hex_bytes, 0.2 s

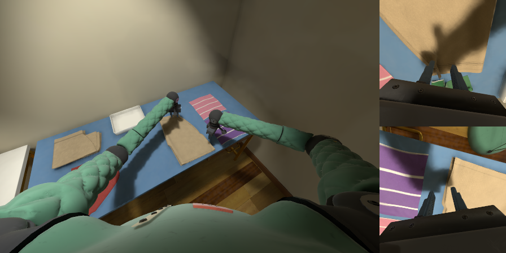R 160 785 521, 0 100 0, -57 0 -82, 40. L -128 784 722, -3 99 11, -100 -3 0, 40. Base. Camera 1667, 0 79 61, 100 0 0

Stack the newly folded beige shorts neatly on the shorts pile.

7367EF8028107F56729A58F98347EF82F81B9A89A5800800800
